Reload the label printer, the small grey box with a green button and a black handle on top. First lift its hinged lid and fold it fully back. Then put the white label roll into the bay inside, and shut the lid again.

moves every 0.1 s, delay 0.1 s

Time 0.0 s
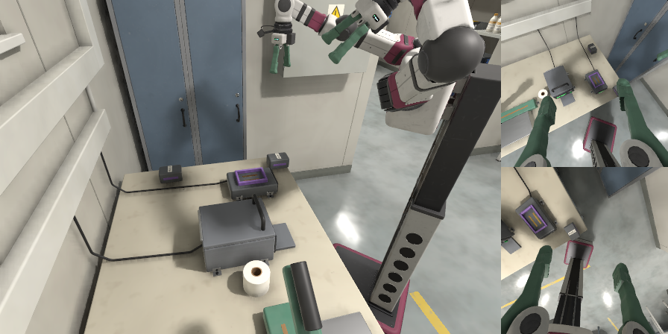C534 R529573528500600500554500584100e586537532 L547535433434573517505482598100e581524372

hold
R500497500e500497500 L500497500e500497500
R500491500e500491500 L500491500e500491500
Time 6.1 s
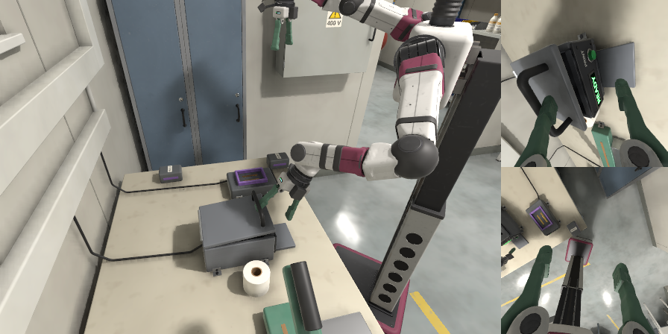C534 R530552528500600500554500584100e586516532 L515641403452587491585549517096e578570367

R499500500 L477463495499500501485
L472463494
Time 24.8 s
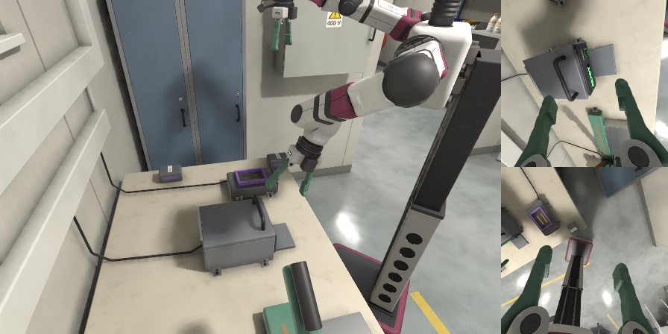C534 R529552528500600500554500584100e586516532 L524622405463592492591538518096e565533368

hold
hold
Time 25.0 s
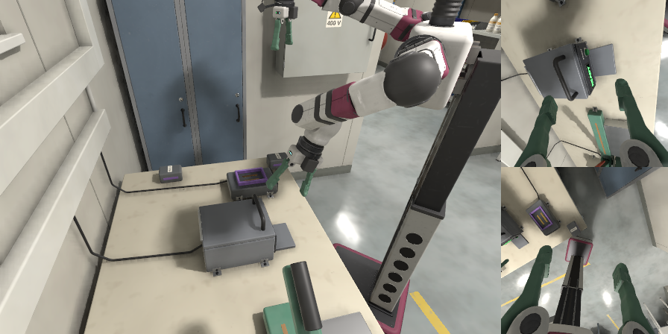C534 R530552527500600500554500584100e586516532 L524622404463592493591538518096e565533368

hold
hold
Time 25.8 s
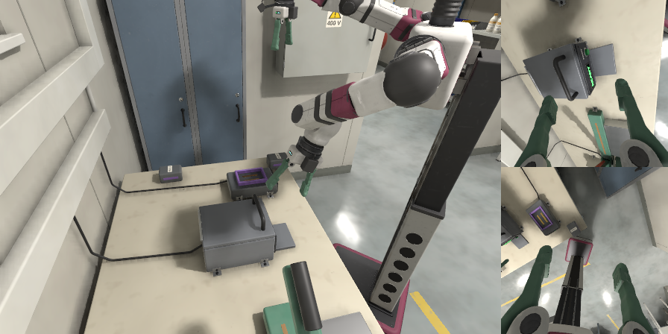C534 R529552528500600500554500584100e586516532 L524622405463592492591538518096e565533368

hold
hold
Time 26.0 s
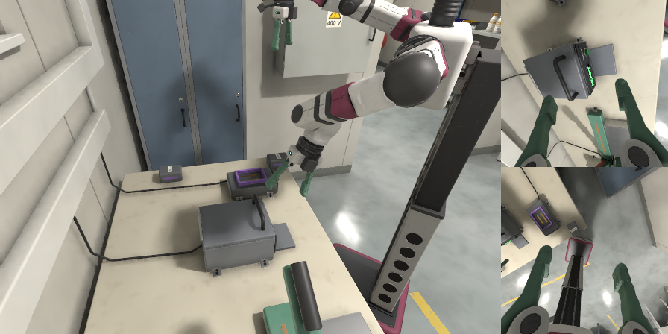C534 R529552528500600500554500584100e586516532 L524622405463592492591538518096e565533368

done
